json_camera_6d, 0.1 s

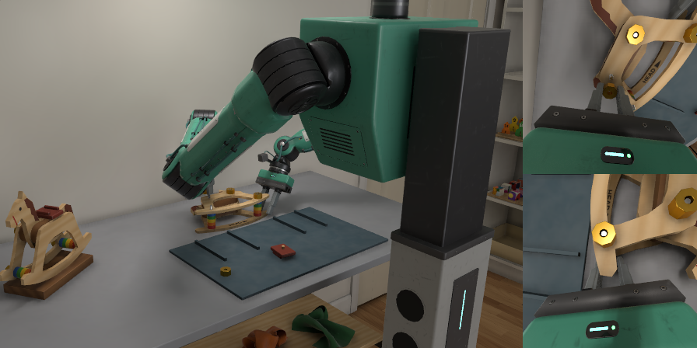R 11 112 1791, -34 93 -17, -82 -20 54, 27. L -171 45 1716, -2 95 31, 81 20 -55, 25. Base. Camera 673, 2 -95 -31
{"right": {"position": [0.011, 0.112, 1.791], "rotation": [-0.471, -0.323, -0.821, -0.815, -0.197, 0.545], "gripper": 0.027}, "left": {"position": [-0.171, 0.045, 1.716], "rotation": [0.585, -0.239, 0.775, 0.811, 0.198, -0.551], "gripper": 0.025}, "base": [0.000, 0.000, 0.000]}

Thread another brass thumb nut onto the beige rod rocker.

{"right": {"position": [0.011, 0.112, 1.791], "rotation": [-0.471, -0.323, -0.821, -0.815, -0.196, 0.545], "gripper": 0.027}, "left": {"position": [-0.169, 0.044, 1.718], "rotation": [0.585, -0.238, 0.775, 0.810, 0.198, -0.551], "gripper": 0.015}, "base": [0.000, 0.000, 0.000]}
